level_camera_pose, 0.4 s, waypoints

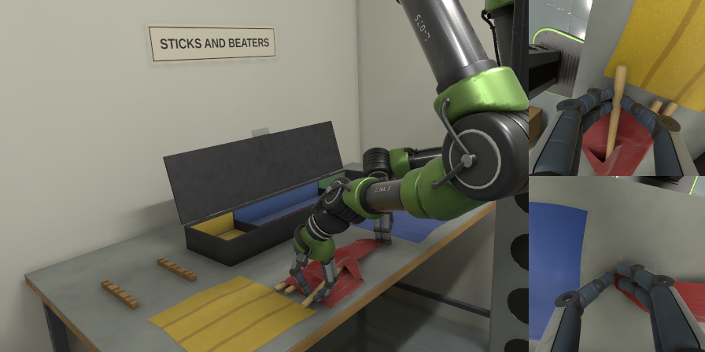R 307 478 1119, 0 100 0, -51 -1 -86, 3, tips 0 -12 145, 12 9 147, -12 9 146. L 70 466 826, -5 100 7, -86 -8 50, 8, tips 0 13 145, 12 -11 147, -12 -12 147. Base. Camera 1295, -2 24 97, 100 8 0
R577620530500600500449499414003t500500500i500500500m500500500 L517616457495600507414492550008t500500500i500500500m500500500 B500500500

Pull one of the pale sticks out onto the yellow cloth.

R577620530500600499449499414004 L514616454495600507415492552000t500486494i500511496m500513495
